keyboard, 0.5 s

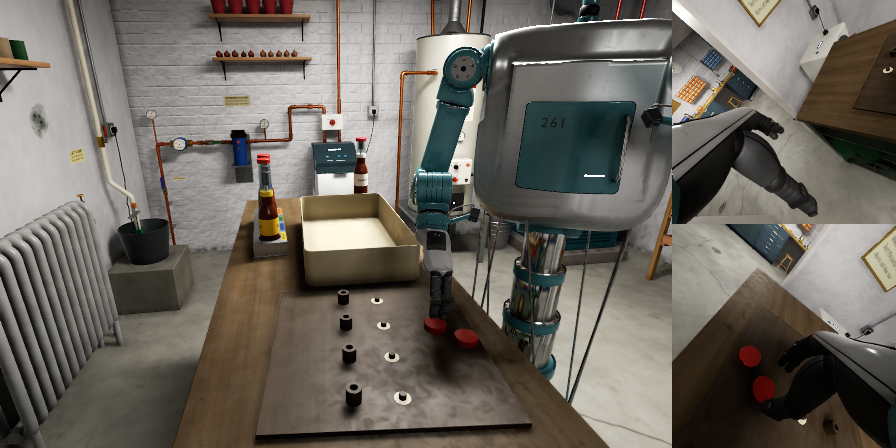R 187 387 626, 0 100 0, -19 0 -98, 55, tips 15 12 124, 24 81 125, 6 82 126. L 508 194 475, 0 100 0, 37 0 93, 96, tips 15 12 123, 21 -106 124, 4 -106 125. Base. Camera 453, -1 34 94, 100 1 0

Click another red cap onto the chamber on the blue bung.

R> d1 f6
